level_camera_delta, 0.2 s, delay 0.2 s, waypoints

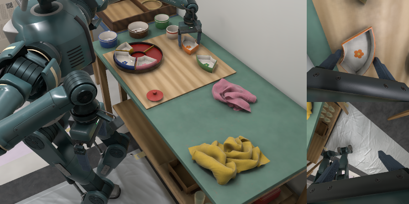R -173 666 544, 0 100 0, -23 0 -97, 110. L 161 958 1488, 0 100 0, -99 0 -13, 90. Base. Camera 994, -2 68 73, 100 3 0

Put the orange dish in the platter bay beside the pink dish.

R500500500 L500500500500500500472 B500500500
